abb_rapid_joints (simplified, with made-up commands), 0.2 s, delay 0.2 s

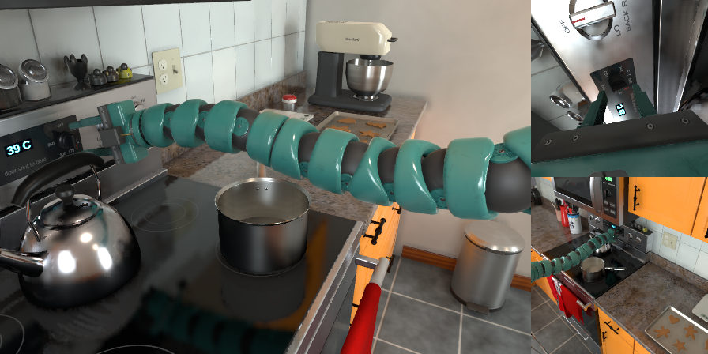R joints 1 22 25 7 -132 9 67, 827 -677 199, 83 -50 -22, -15 19 -97, 46. Torso joints 728. Camera 712 107 459, -28 -86 -43, -95 31 0
MoveAbsJ [0.5,21.5,25.2,7.3,-132.2,9.1,66.6], v10, fine, tool0;
g_MoveTo 45.7;
Set_torso [728.3];

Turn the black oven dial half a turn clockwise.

MoveAbsJ [7.3,15.2,28.9,14.7,-118.6,11.7,73.0], v200, fine, tool0;
